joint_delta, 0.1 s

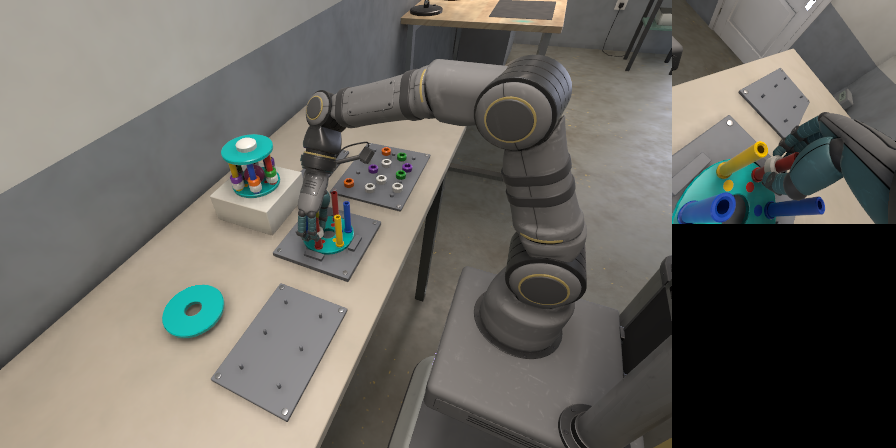R joints -1 15 -12 98 40 79 -112, 440 43 68, 0 0 -100, 0 100 0, 18, tips 13 23 104, 18 54 105, 3 54 105. Torso joints 435. Base. Camera 163 454 545, 36 -63 -68, -90 -44 -7

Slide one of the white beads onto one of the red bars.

R502515504527508467473485t500507498i500498500m500495498 B500500500
